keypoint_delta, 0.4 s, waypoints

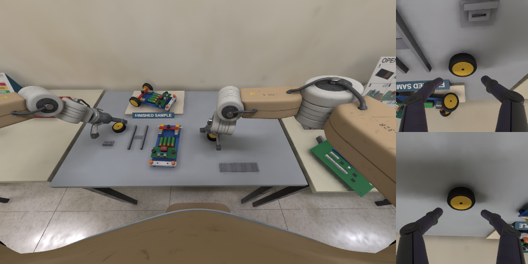R 76 523 377, 0 87 50, -100 0 0, 75, tips 0 -46 146, 0 45 146. L -410 520 429, 1 86 51, -100 0 2, 75, tips 0 46 146, 0 -45 147. Base. Head 0 54. Camera 1373, 0 81 58, 100 0 0

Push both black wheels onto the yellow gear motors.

R502508499504500500495500500t500500500i500500500 L498508498504500501495500501t500500500i500500500 B500500500 E501500
